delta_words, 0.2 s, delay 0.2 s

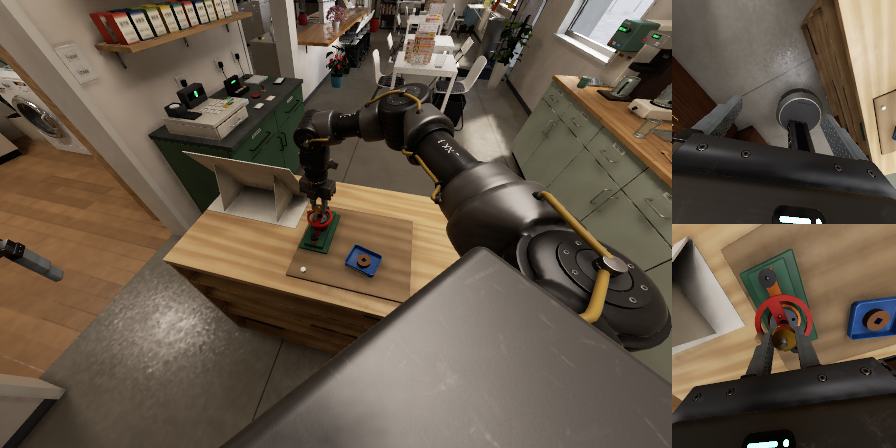R -60 565 559, 0 100 0, 91 0 -41, 30. L -543 353 154, 0 100 0, 82 0 57, 110. Head -35 49. Camera 714, 0 76 65, 100 0 0

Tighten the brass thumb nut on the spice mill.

R left 1 cw 1 open 20 L left 1
